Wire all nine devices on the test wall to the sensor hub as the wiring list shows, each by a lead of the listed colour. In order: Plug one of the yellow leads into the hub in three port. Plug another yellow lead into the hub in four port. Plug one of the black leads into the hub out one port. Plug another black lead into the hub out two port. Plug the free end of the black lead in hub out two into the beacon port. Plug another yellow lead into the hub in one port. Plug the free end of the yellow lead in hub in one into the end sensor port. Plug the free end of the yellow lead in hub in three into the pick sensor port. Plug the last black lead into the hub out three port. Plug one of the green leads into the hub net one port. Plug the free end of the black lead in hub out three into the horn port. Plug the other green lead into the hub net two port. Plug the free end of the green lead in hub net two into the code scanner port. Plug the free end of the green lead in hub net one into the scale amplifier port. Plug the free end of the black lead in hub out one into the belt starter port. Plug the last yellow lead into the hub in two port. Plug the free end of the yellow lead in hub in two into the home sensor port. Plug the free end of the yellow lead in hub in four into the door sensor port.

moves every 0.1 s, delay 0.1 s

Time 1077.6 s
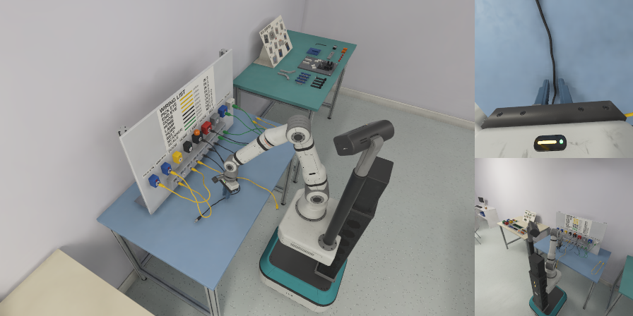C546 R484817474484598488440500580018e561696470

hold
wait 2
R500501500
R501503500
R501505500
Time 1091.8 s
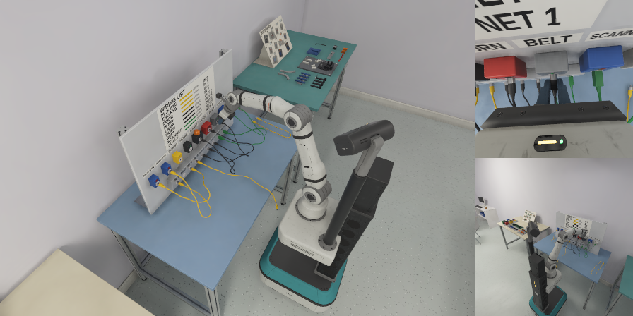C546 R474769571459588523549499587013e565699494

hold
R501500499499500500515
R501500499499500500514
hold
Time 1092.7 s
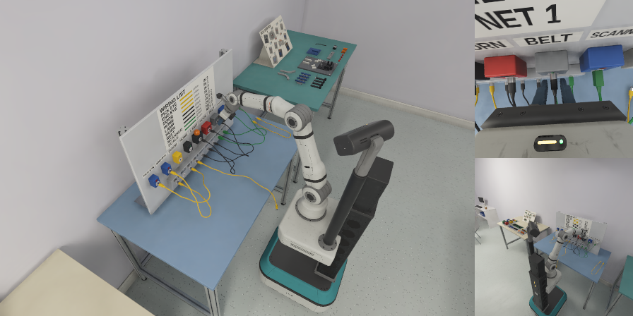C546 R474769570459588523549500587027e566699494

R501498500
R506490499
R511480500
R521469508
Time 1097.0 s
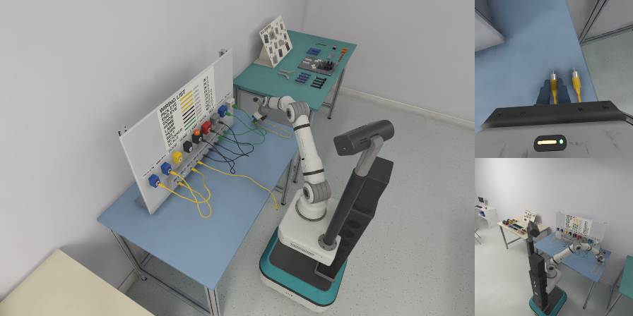C546 R528818633465589530566500575013e574723536

R500498500
R500490500
R502476498
R508459494499501499500
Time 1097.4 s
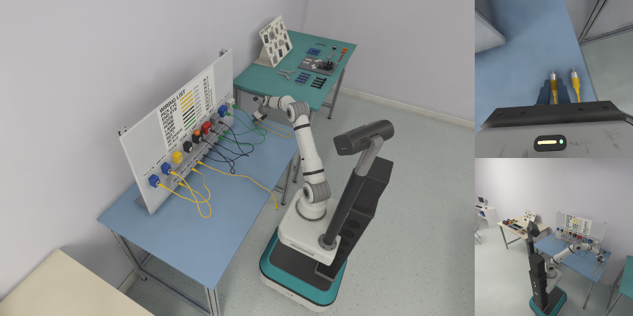C546 R528816632465589530566500575013e574723535

R514450491498502498500
R521445487497504497500
R527445482496504496500
R532446479496505495500
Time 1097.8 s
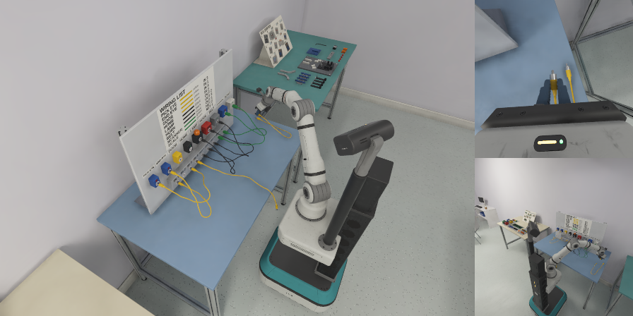C546 R534796628469590529568500573013e578715528

R534448478496505495500
R535449477496505496500
R535449477497505497500
R534448477498506499500
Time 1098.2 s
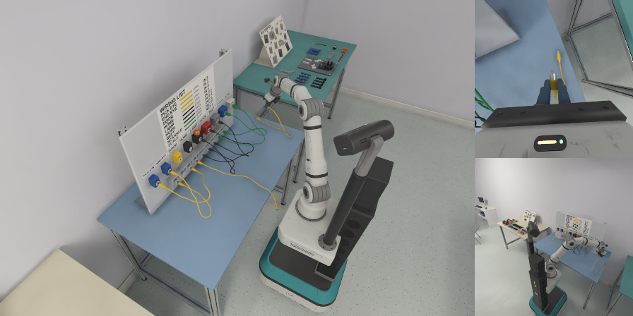C546 R548775620476593526573500568013e584705516

R532447479499506499500
R529445481499506500500
R525442484499506500500
R521440487500506500500
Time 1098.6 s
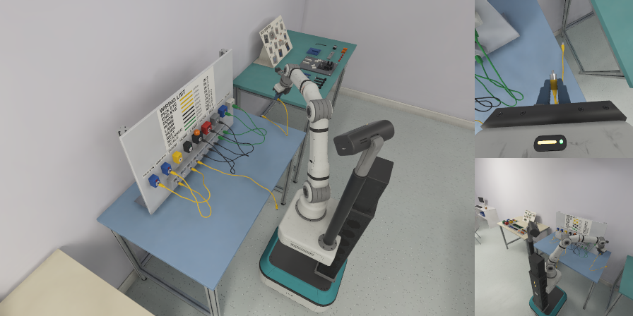C546 R560753612478594527579500562013e590698505

R517438490500506499500
R513438492500505499500
R510439494500505500500
R508443495501504501500
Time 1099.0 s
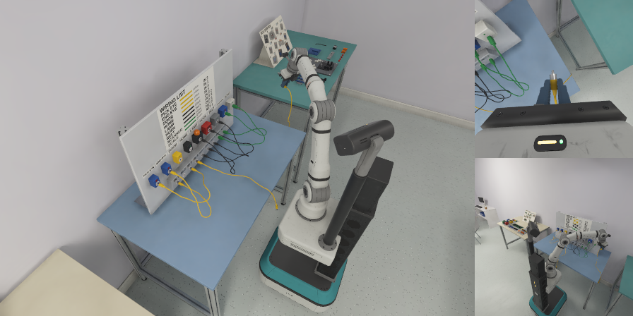C546 R567728608481594529583500555013e592696501

R507448497503503503500
R505454498506502504500
R504457498508502505500
R503458498510502505500
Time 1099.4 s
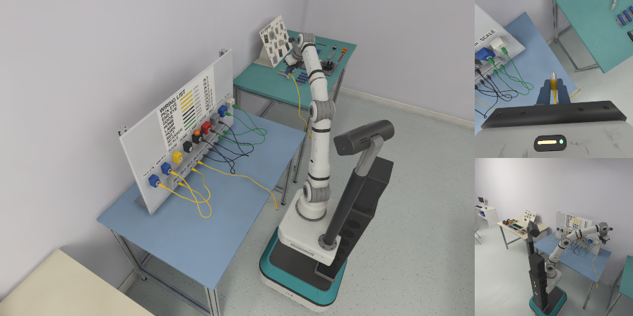C546 R569708606479591535585500552013e592697504

R504460499510501506500
R504462500510501506500
R504464500508500505500
R502470499506500504500
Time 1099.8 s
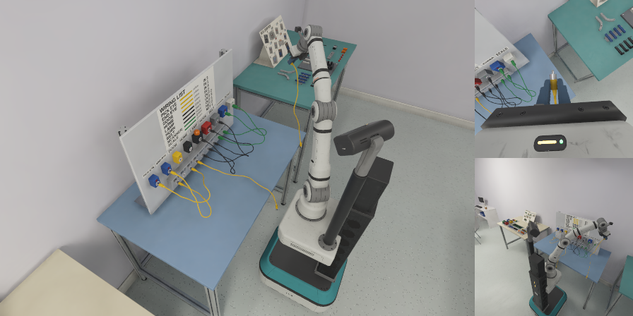C546 R571692606473584547586500550013e594697502

R502479499504500502500
R501488500
hold
R500500501
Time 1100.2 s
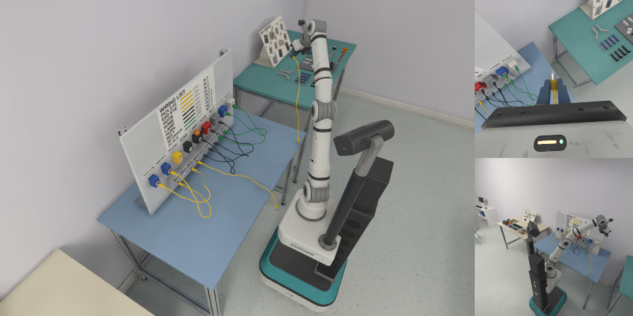C546 R571684605470581551586500550013e594698505

hold
hold
hold
hold
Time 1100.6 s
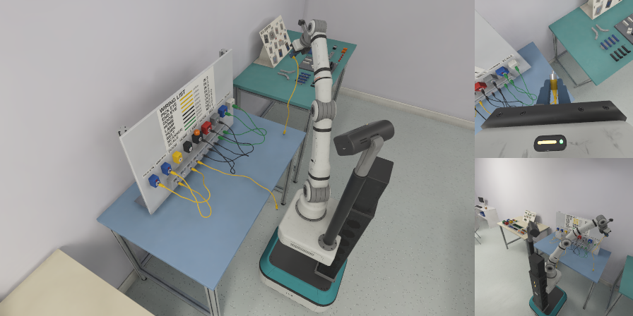C546 R571685606470581551586500550013e594698505

hold
hold
hold
hold
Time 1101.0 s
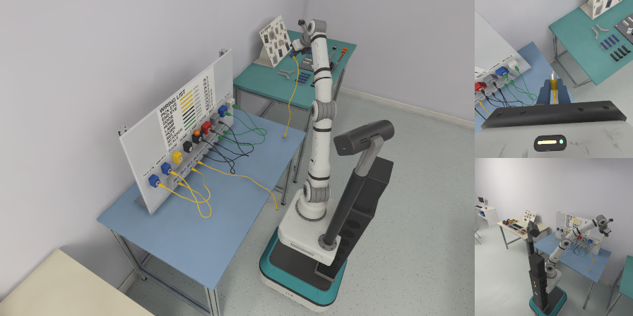C546 R571685606470581551586500550013e594698505

R484487482500497501500
R469475464500494501500
R459468451501492500500
R459474452500491500500
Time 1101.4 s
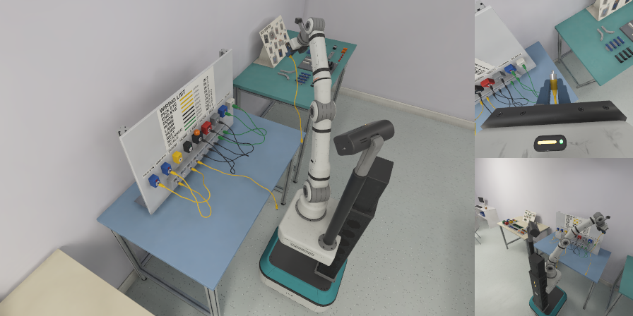C546 R563678597467580550584500555013e593697503

R460486454499491500500
R460495453499492500500
R460500452500492500500
R461501453499492500500
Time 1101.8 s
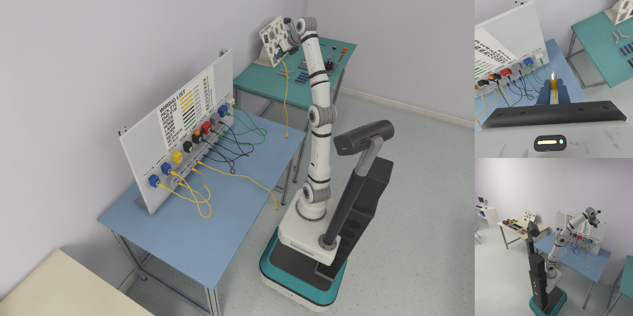C546 R547674578462581546577500564013e590693491

R460502453498491499500
R460502453498492498500
R460507453497492498500
R461512453497492497500
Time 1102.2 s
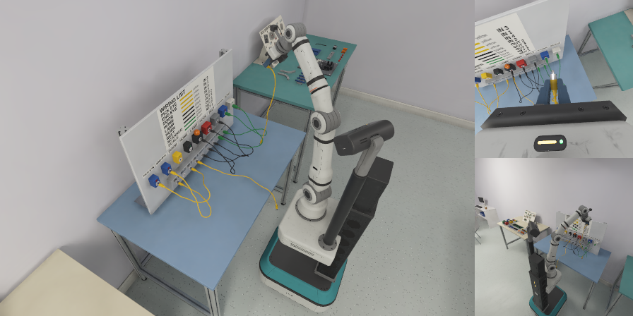C546 R531674559459582540570499572013e590690479

R462519453496491496500
R463525454495492495500
R467536463494494494500
R472546472493497493500
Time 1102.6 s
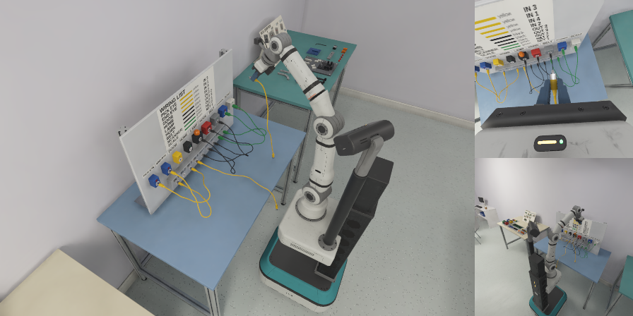C546 R516683541461586531562499579013e591690471

R473551477494498494500
R472551476496498496500
R468548474498498498500
R465545472499498499500
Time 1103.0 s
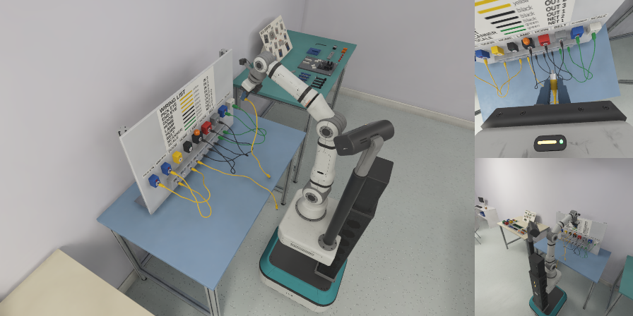C546 R505703531467591524559500581013e593689468

R462541470500498500500
R460538469500497500500
R458534467
R456533466499497501500
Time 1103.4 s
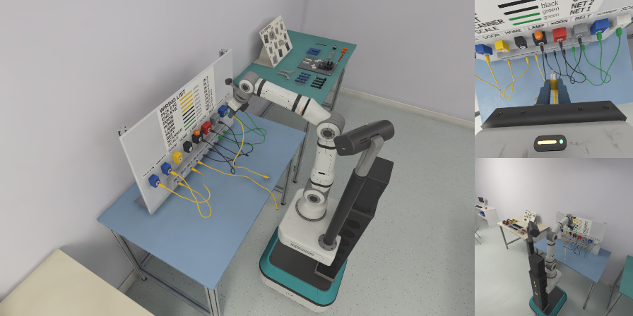C546 R489719518467591524557500582013e592689467

R455532466
R456531466500497501500
R456532467500497500500
R456534469500497500500
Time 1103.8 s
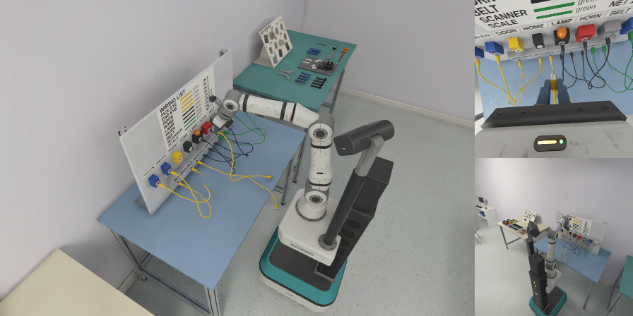C546 R472732505465591522554500584013e583690468

R456536472500498501500
R456539475500498502500
R458543479501498502500
R461547484501498502500
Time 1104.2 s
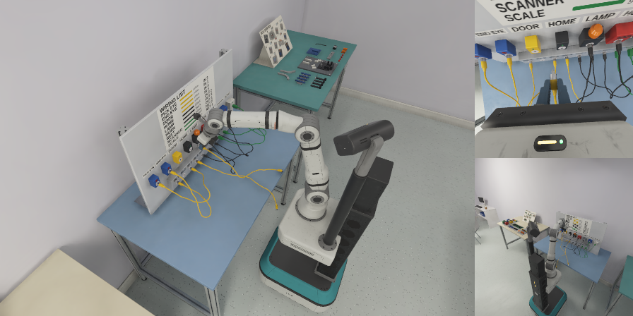C546 R452750493464591522551500586013e566694468

R466551488501498503500
R471555493501498503500
R480559498501498503500
R486561502501499502500
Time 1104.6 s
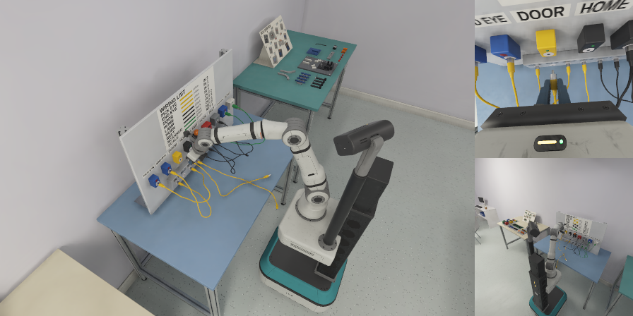C546 R440772489460589522549500587013e554699468

R491560505501500502500
R493556505
R495546504
R496533503
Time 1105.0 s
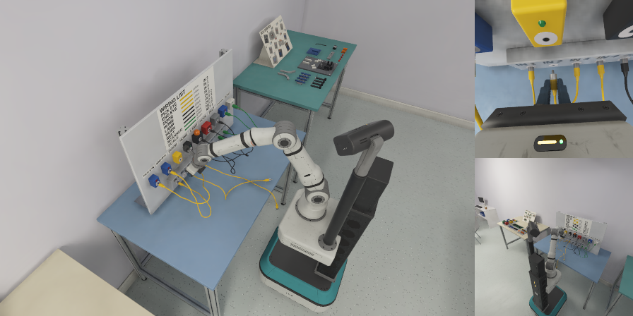C546 R437792490459588523549500587013e548703468

R498517502
hold
hold
hold
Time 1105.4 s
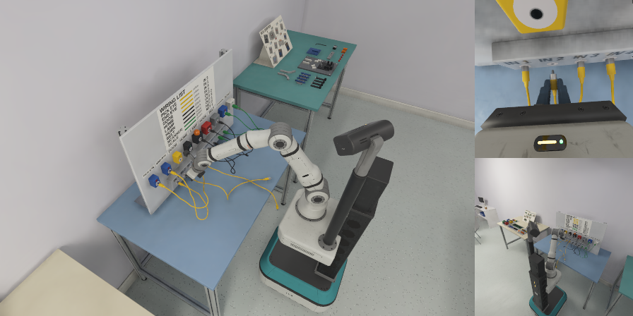C546 R436798491459588523549500587013e544705469

R500500500
hold
hold
hold
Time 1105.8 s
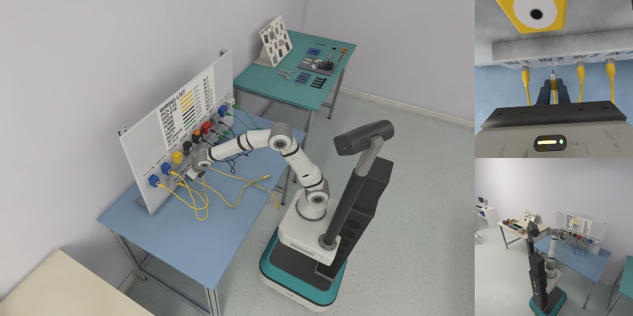C546 R436798491459588523549500587013e544705469

hold
hold
hold
hold
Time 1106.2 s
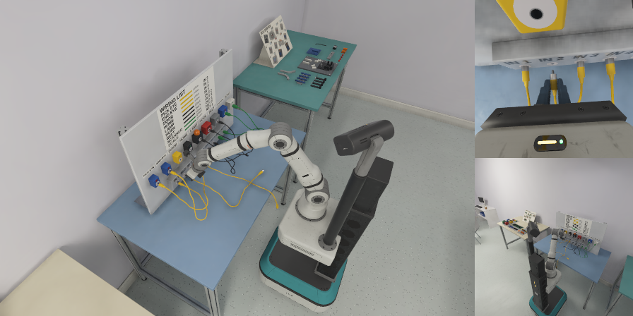C546 R436799491459588523549500587013e544705469

hold
R499500500
R497500502
R496500503
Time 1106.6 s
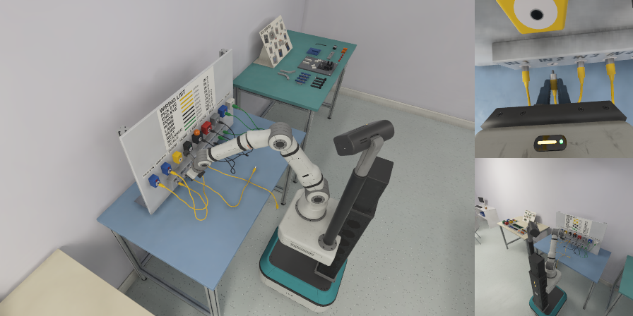C546 R436798491459588523549500587013e544705469

R495500504
R495500503
R495500503
R495499503
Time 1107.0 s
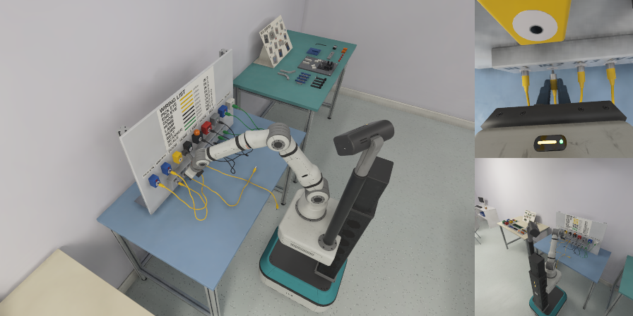C546 R434799493459588523549500587013e542706470

R495499503
R494499503
R494499503
R493500504
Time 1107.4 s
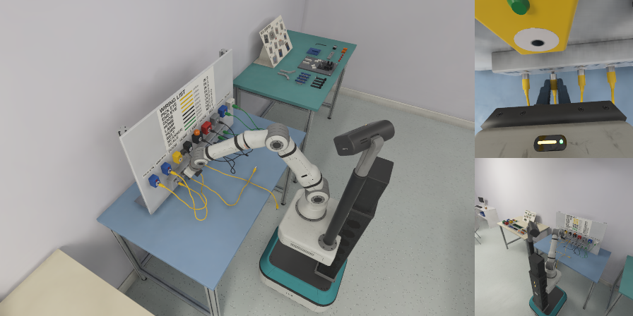C546 R433799493460589523549500587013e541707470

R491500505
R490500505
R491500505
R499500500
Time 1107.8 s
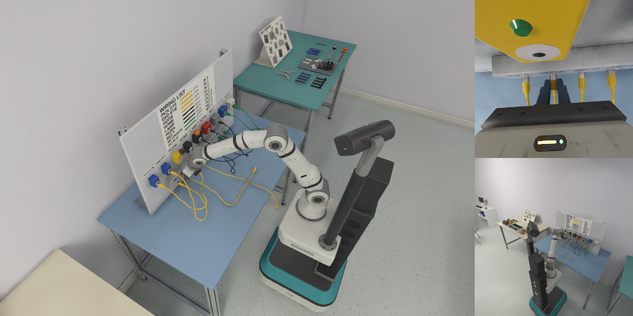C546 R432798494461589522549500587013e539708470

hold
hold
R499500501500500500500
hold
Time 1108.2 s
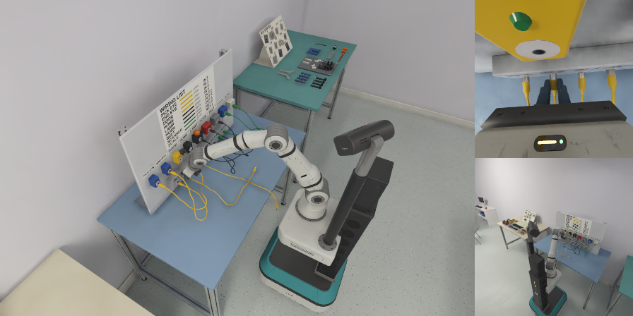C546 R432799494459588523549500587013e540708470

hold
R500500500500500501500
R501500499
R502500499
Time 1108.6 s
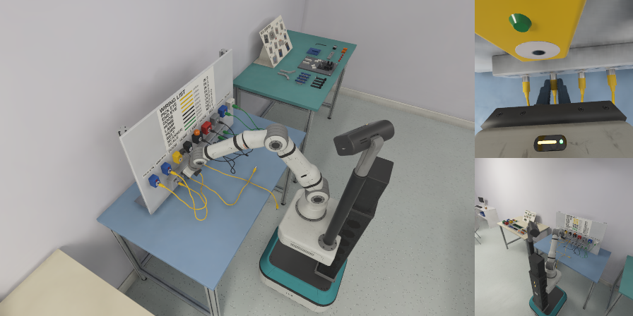C546 R432799494459588523549500587013e540708470

hold
hold
R502500499500500500500
hold
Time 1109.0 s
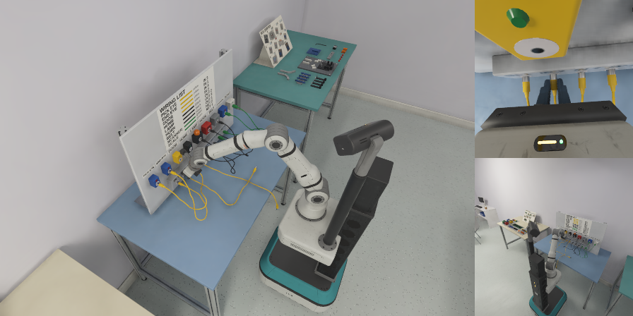C546 R432799494458588523549500587013e540707470

hold
hold
R500499500500500500500
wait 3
R500500500500500500514
hold
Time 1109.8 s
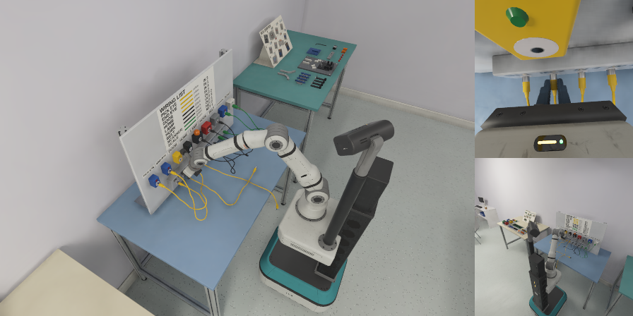C546 R432799494458588523549501587013e540707470

hold
hold
R501499500
R505492498
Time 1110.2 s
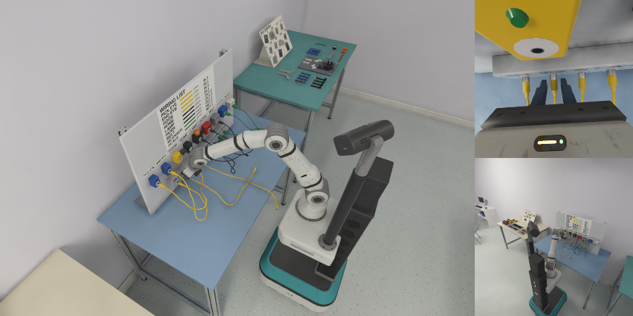C546 R432799494458588523549501587027e540707470

R511482497
R522471498500502500500
R532464502500506500500
R542463508500511499500
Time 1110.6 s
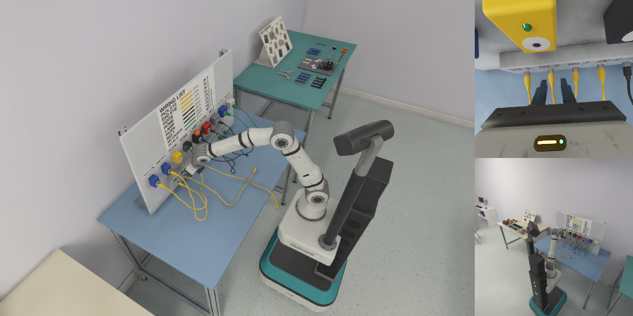C546 R437791493459588524550501586027e546704469

R548465514500516499500
R552468518500521499500
R554469521500524500500
R556473521500527500500
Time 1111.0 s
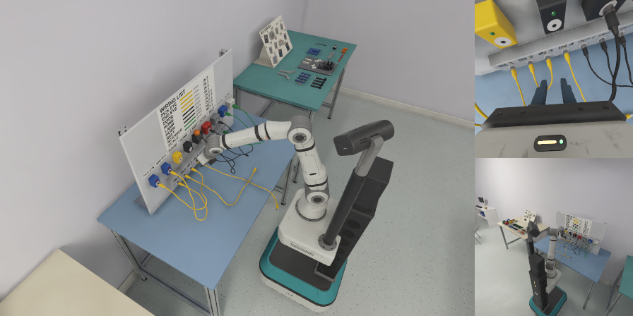C546 R457777499465588532569500573027e562696468

R558477522500528499500
R559489522500529499500
R560501522500530499500
R558517521500531499500
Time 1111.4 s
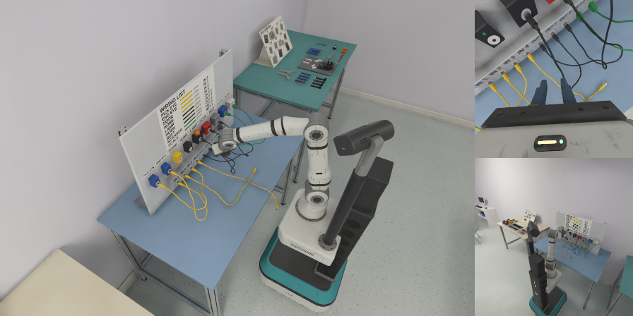C546 R482770508482588543593501537027e581691467

R555528519500530499500
R552536519500529499500
R550538517500528499500
R549539516500527499500
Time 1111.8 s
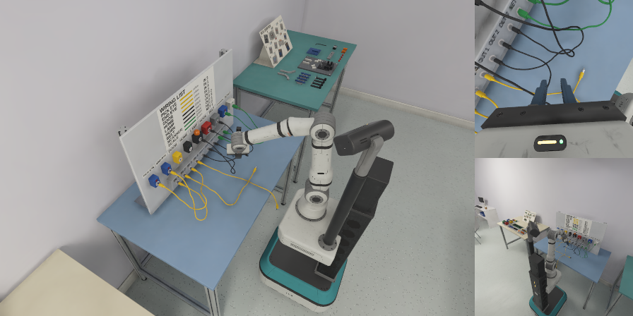C546 R504783516501588547600500498027e585690468

R548540515501524499500
R544541514501521500500
R538541512500517500500
R526536508500512500500
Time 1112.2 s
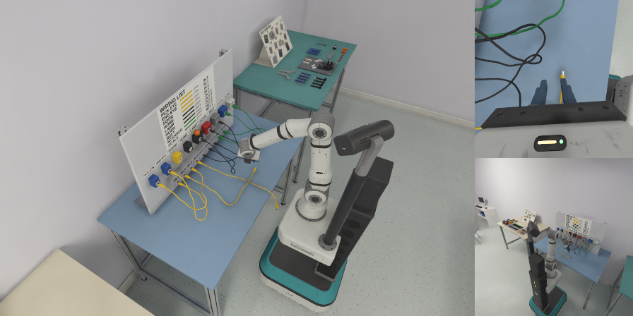C546 R521799522515588545595500468027e582690470

R514529504500506499500
R505518501
R502508501
hold
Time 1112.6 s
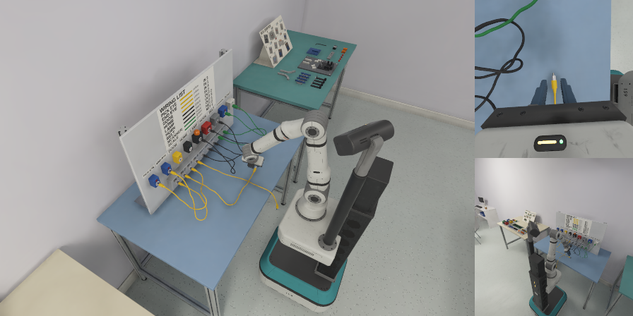C546 R525808523518588544593500463027e578691472

hold
hold
R500509500500501501500
R500519500
R500523500
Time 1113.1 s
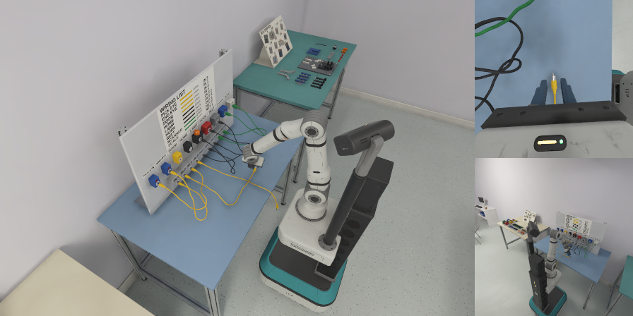C546 R525810523517588544593500463027e577692472

R500519500499500500500
R500514500
R500510500
R500506500
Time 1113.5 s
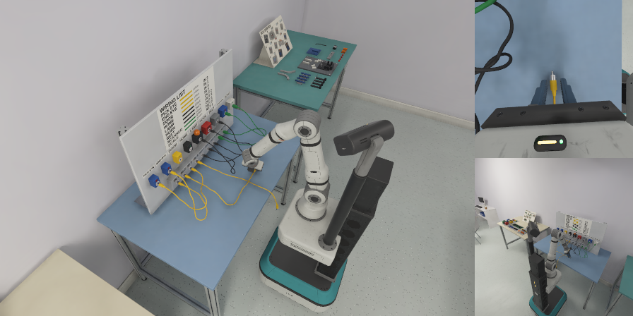C546 R525817523517589543593500462027e571693475

R500503500
hold
hold
hold
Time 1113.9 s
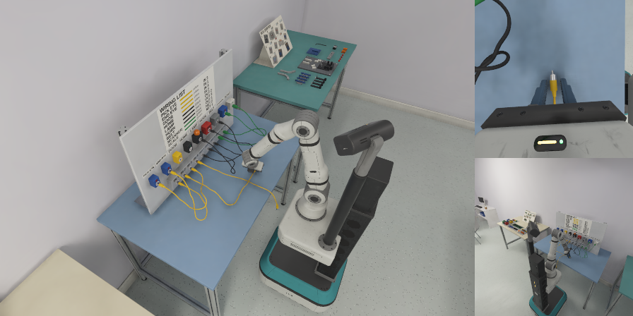C546 R525818523517589543593500462027e570694475

R500499500500500500473
hold
hold
hold
hold
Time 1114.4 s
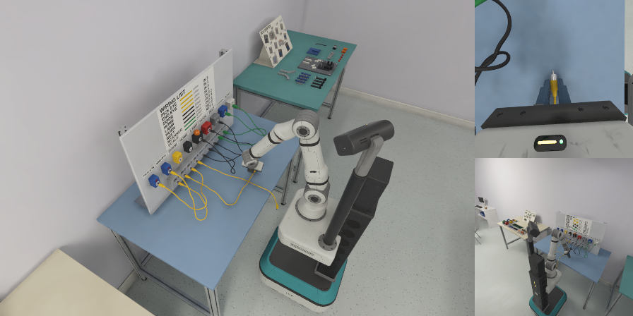C546 R525818523517589543593500462014e570694475

hold
R500498499
R499489499
R497476499500498500500
R490462498500492500500
R480452496500485500500
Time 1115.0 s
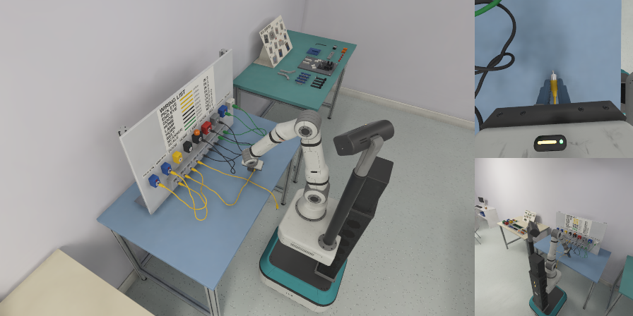C546 R524814523517589543593500463013e573693474

R468448493501477500500
R459450491500472500500
R454453489500468500500
R451456488500465500500
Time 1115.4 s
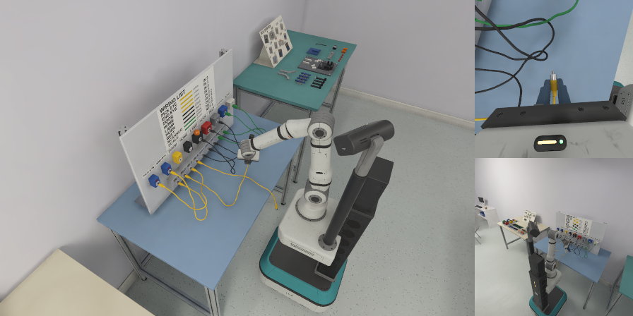C546 R513794520504588547600500491013e584690469

R448460487500463500500
R446464486500463500500
R442470485500464500500
R440475483500464501500
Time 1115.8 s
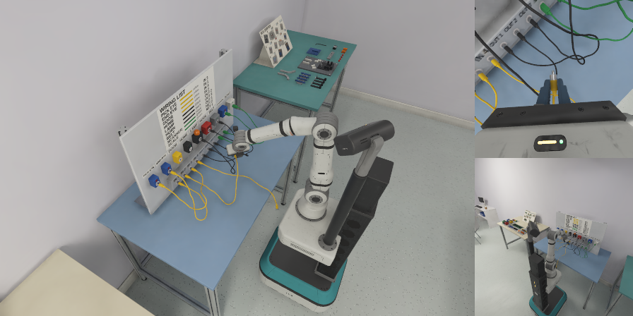C546 R493778515482589543592500539013e586690467

R436481483500466501500
R435486485500469501500
R436491491500474501500
R441495498500479501500
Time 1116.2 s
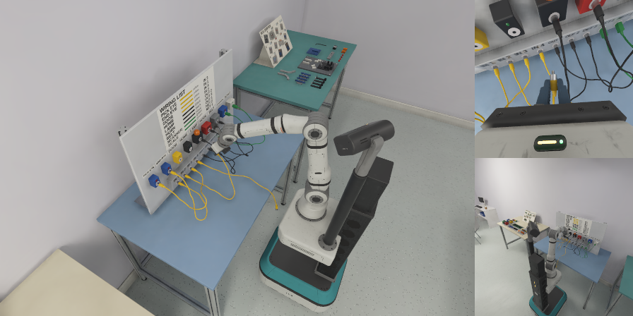C546 R468769508465588531565500576013e576692469

R454499505500488500500
R468501508500495500500
R484501507
R494500504
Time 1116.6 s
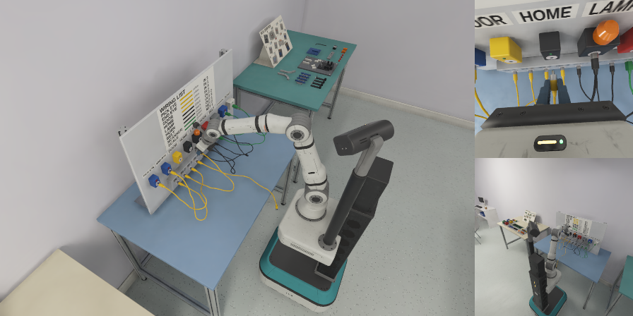C546 R449768509459588523549500587013e561696473

hold
hold
hold
hold
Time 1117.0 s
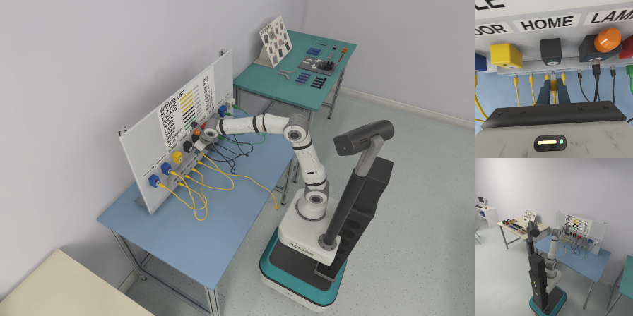C546 R447768510459588523549500587013e560697473

hold
R499500501
R497500503
R495501504
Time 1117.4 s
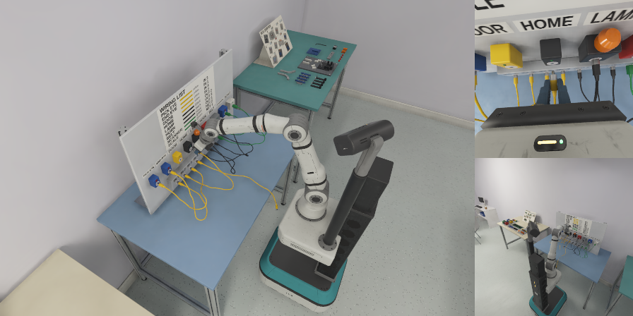C546 R447768510459588523549500587013e560697474

R495501504
R495500503
R495500503
R495500503
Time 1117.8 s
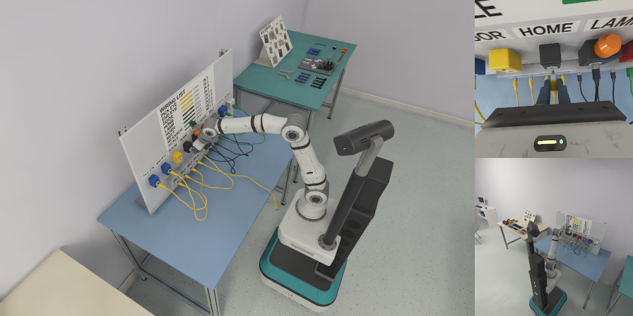C546 R445769511459588523549500587013e558698474

R495500502
R495499504
R494499504
R494500504
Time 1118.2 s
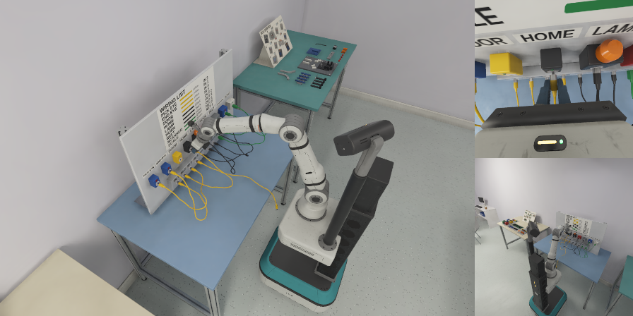C546 R443769512459588523549500587013e556699475

R493500505
R491500506
R491500506
R499500501500500500500
